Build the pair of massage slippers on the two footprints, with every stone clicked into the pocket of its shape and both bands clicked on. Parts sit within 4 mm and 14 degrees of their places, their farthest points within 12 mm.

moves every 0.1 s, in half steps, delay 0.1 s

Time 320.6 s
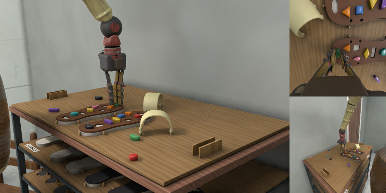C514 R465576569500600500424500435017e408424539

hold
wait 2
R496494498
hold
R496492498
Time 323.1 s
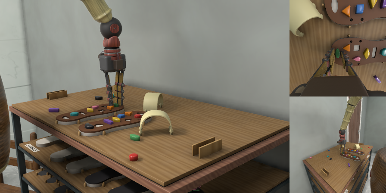C514 R465577569500600500424500435023e408425539

R497484501
R497462505
R496452531500506500509
R497462570503512499500
R495480602503518499500
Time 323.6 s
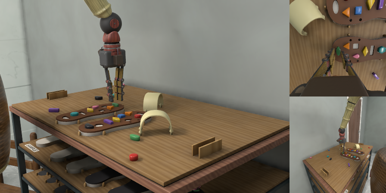C514 R465571572500600500423500436023e406422539

R496488614503520499500
R496488614503520499500
R498486610504518497500
R497486607504518497500
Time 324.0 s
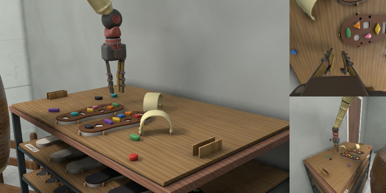C514 R465569594501600501415502447030e405424550

R497486607505518498500
R496490609505520498500
R498494610505520498500
R498498610505520498500
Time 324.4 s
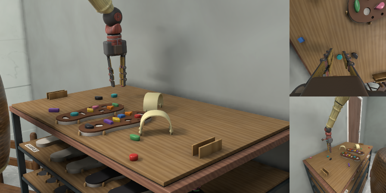C514 R465567616503600503409504459032e404429561

R498498610505518498500
R499500608504518497500
R499502608504518497500
R499506608505520498500
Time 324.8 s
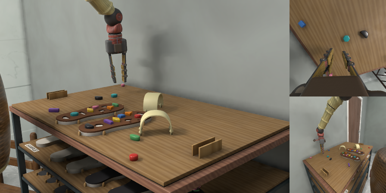C514 R464567640505600504404506472032e403438572

R499508606505520498500
R499510604505520498500
R498512601505518498500
R499512589505516498500
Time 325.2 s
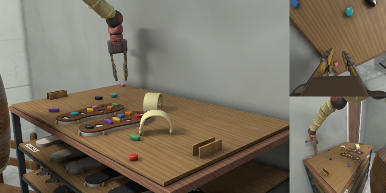C514 R464569663506600505401507486032e403451584

R499510571504512497500
R501506545504508497500
R498500521503504499500
R500496504
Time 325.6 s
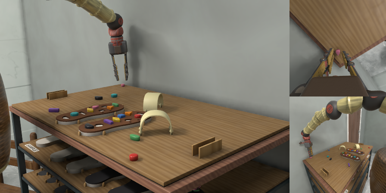C514 R464572679508600506400508495032e403466593

hold
hold
hold
hold
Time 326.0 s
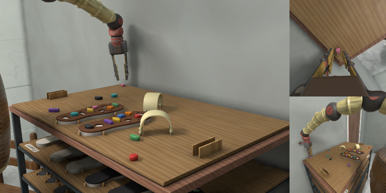C514 R464572680508599507400508496032e403467593

hold
hold
R500496491
hold
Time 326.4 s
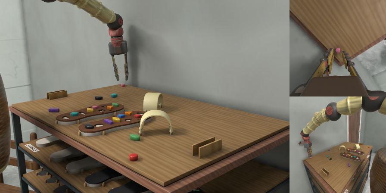C514 R464572680508599507400508496032e403467593

hold
Re502534501
hold
hold
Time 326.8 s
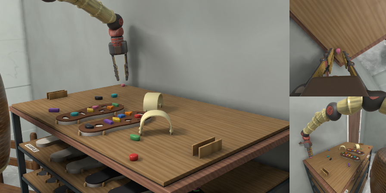C514 R465572679508599507400508496032e403467593

R500502496500494500500
R499510493500488500500
R500516491500484500500
R500516491502486501500
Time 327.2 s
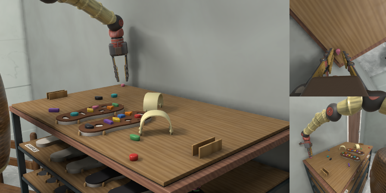C514 R465574679508599507401508490032e403468593

R499516493502490501500
R498516495
R497510496
hold
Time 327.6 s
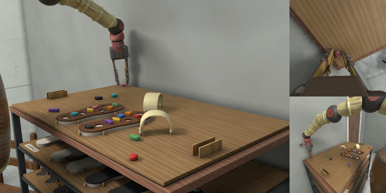C514 R465579679507599508401508485032e404470592

hold
R500494496501500498478
hold
hold
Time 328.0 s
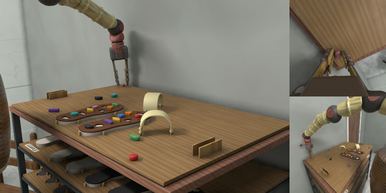C514 R465579679507599508402508485032e403471592

hold
hold
hold
R498498495
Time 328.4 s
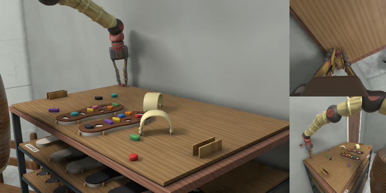C514 R465578679507599508402509485012e403470592

hold
R498496495
R499474493500502500500
R501452485500504500500
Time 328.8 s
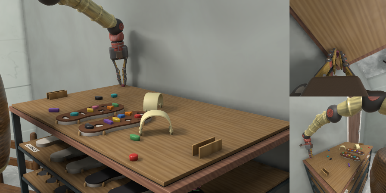C514 R465578679507599508402508485009e403470592

R505444453500510500500
R507460412500516500500
R509474389500520500500
R511480385499522502500
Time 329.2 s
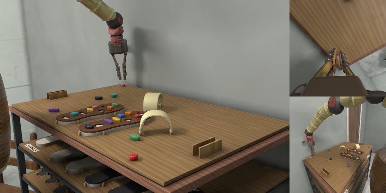C514 R465570670508599508401509491009e403457587

R510486387499522502500
R510490387499520502500
R511490385497520501500
R511488385497520501500
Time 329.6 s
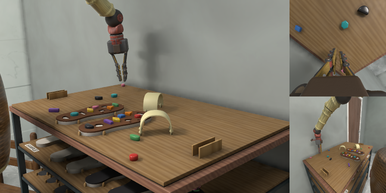C514 R468568644509599507401508508009e403442575

R511488385498522499500
R511490385500522500500
R509492385499520502500
R511494385497520501500
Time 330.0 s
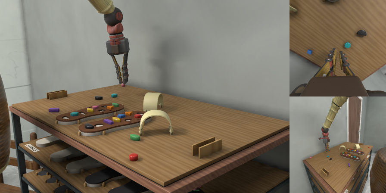C514 R470566621510599506403508523009e403431563

R511496385497522501500
R510496387498522499500
R508496386500520500500
R508498386500520500500
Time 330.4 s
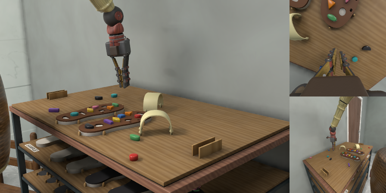C514 R472566598510599504408508537009e404425552

R509500385497520501500
R510502387497520501500
R510504387497520501500
R508506386498522499500
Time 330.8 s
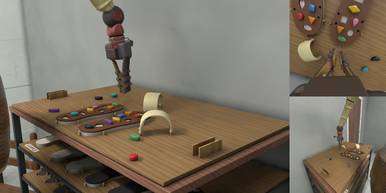C514 R474567574510599502414507550009e405421540

R510504387498522499500
R509506389498520499500
R508508388498520499500
R508508388498520499500
